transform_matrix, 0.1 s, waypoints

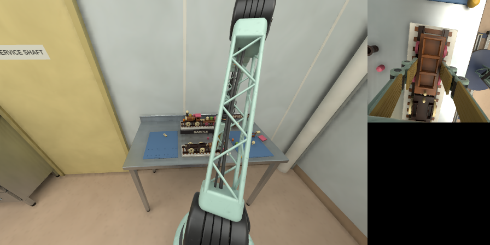R 225 -620 975, 1 1 -100, -63 78 0, 55. Base. Camera 31 138 1691, 48 -67 -57, -81 -58 0
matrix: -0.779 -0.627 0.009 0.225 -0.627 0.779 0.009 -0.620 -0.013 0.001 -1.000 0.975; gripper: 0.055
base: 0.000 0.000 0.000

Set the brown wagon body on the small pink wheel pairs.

matrix: -0.774 -0.634 0.010 0.225 -0.634 0.774 0.013 -0.620 -0.015 0.004 -1.000 0.971; gripper: 0.050
base: 0.000 0.000 0.001
